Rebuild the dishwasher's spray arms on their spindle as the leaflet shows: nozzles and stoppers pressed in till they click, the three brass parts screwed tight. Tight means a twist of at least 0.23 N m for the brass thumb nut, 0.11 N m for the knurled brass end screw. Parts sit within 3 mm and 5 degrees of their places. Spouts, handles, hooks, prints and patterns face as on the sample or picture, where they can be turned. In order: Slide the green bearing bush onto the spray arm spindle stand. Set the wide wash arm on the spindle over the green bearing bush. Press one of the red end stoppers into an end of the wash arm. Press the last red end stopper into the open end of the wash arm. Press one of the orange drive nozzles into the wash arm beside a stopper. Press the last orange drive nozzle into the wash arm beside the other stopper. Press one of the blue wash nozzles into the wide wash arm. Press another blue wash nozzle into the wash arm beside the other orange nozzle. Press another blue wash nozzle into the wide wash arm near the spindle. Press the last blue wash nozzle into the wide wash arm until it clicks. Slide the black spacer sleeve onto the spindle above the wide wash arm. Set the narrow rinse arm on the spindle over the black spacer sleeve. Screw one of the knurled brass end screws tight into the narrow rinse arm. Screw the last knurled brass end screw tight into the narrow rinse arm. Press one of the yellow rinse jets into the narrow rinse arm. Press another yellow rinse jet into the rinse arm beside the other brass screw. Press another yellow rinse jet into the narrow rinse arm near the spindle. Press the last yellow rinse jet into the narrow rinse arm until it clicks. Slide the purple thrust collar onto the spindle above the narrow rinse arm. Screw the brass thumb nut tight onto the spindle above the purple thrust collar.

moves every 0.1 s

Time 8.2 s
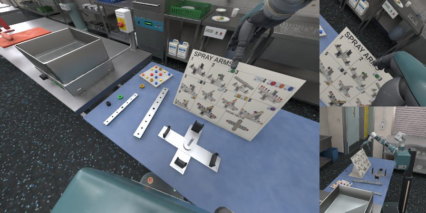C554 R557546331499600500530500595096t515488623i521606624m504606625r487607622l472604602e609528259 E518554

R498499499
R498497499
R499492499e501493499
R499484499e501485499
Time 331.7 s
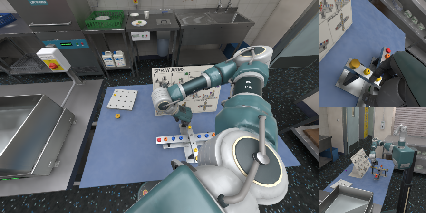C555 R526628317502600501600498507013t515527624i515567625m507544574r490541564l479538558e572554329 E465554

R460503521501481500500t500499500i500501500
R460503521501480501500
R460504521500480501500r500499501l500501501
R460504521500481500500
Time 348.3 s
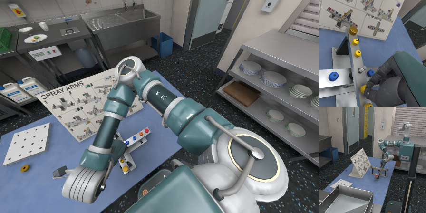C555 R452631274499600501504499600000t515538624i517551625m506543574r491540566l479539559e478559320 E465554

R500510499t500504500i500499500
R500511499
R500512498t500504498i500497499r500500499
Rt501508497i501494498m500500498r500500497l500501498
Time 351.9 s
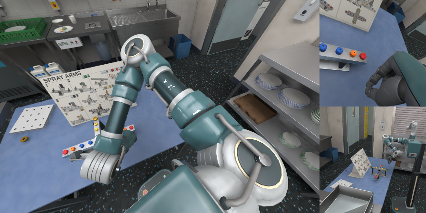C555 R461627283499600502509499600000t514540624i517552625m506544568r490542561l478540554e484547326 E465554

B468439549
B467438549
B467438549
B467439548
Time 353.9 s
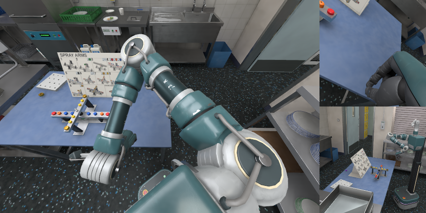C555 R461628283499600501509499600000t514540624i517552625m506544568r490542561l478540554e486547326 E465554

hold
hold
hold
hold
B499498502
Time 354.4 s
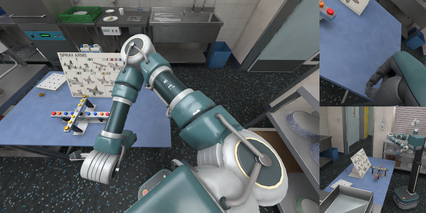C555 R461627283499600501509499600000t514540624i517552625m506544568r490542561l478540554e486546326 E465554

B497493507
B493487514
B490480521
B487474527
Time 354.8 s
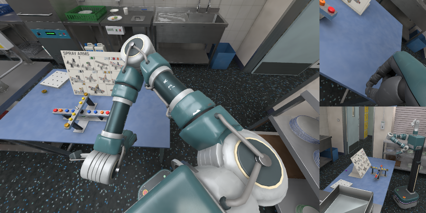C555 R461627283499600502509499600000t514540624i517552625m506544568r490542561l478540554e486546326 E465554

B485468533
B483463539
B481458544
B479453548
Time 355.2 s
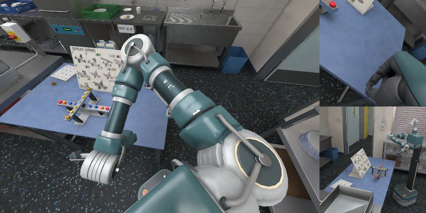C555 R461627283499600502509499600000t514540624i517552625m506544568r490542561l478540554e486547326 E465554

B478449552
B476446556
B475443559
B474440562
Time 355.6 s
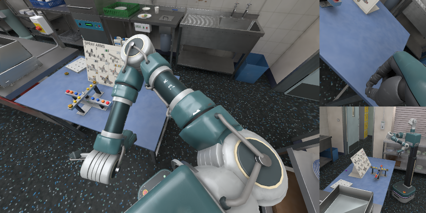C555 R461627283499600502509499600000t514540624i517552625m506544568r490542561l478540554e485547326 E465554

B473438564
B473437565
B473437565
B473437565
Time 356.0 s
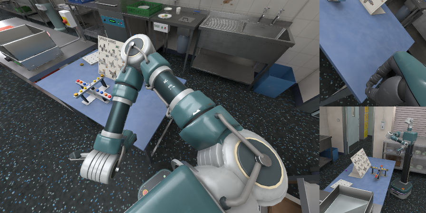C555 R461627283499600502509499600000t514540624i517552625m506544568r490542561l478540554e484547326 E465554

B473438564
B473439563
B474441561
B475443559
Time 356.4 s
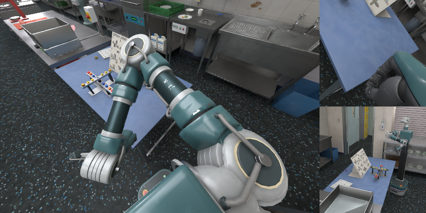C555 R461627284499600502509499600000t514540624i517552625m506544568r490542561l478540554e484547326 E465554

B477447555
B478451551
B480455546
B482460542
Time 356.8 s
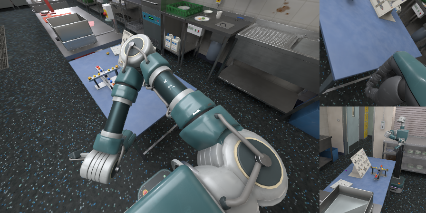C555 R461627283499600501509499600000t514540624i517552625m506544568r490542561l478540554e485547326 E465554

B484465537
B486471531
B488476524
B491483518
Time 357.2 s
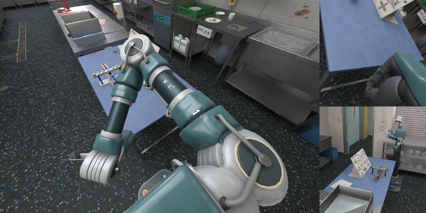C555 R461627283499600501509499600000t514540624i517552625m506544568r490542561l478540554e484547325 E465554

B494489512
Rt501503498 B497495506
B498497503
B497495505
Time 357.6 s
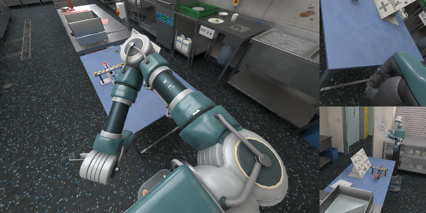C555 R461628283499600501509499600000t515540623i517551625m506544568r490542561l478540554e485547325 E465554

B494489511
Rt500503499 B491483517
B488478522
B485474527
